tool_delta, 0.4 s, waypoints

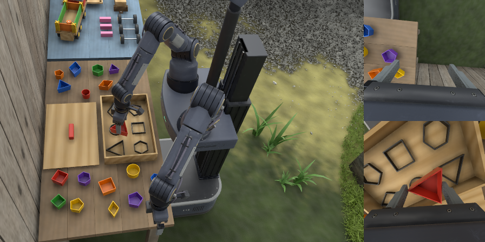R -86 1342 987, 0 100 0, -23 0 -97, 74. L 87 1237 509, 0 100 0, 19 0 -98, 110. Base. Camera 1439, 11 79 61, 99 -14 0

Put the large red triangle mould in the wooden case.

R514566527499500511497 L500500500500500500500 B500500500
